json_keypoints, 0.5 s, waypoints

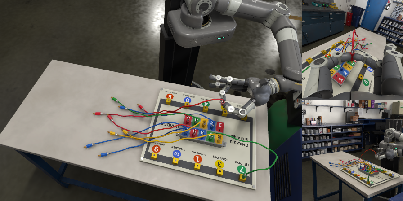R 495 -31 190, 0 -97 -26, -99 -4 16, 4, tips 0 -16 158, 30 103 173, 0 11 161, -30 96 176. Base. Camera 910 -408 919, -55 12 -83, 22 97 0
{"arm": {"points": [495.5, 85.0, 221.0, 507.1, -30.4, 188.2, 483.6, -31.4, 191.9], "thumb": [0.0, -15.7, 158.2], "index": [30.3, 103.0, 173.4], "middle": [0.0, 11.5, 160.6], "ring": [-30.3, 95.9, 176.1]}, "base": [0.0, 0.0, 0.000]}

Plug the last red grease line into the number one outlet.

{"arm": {"points": [542.2, 82.3, 157.0, 552.4, -32.9, 123.4, 532.7, -33.8, 126.5], "thumb": [0.0, 0.3, 148.2], "index": [30.3, 108.2, 169.8], "middle": [0.0, -14.6, 141.7], "ring": [-30.3, 95.2, 176.6]}}
